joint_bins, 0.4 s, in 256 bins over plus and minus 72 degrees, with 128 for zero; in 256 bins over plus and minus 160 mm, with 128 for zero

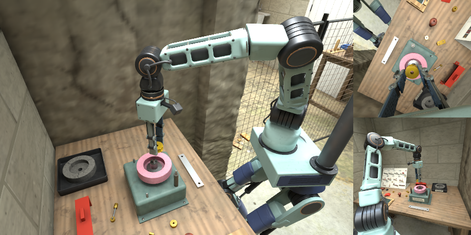R joints -54 31 -59 87 -153 -77 -165, 518 120 1050, -1 1 -100, 38 93 0, 39. Torso joints 307. Base. Camera 474 648 1527, -3 -82 -58, -100 4 0

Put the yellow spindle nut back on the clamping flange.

138 128 142 132 125 137 120 52 127 128 128 128
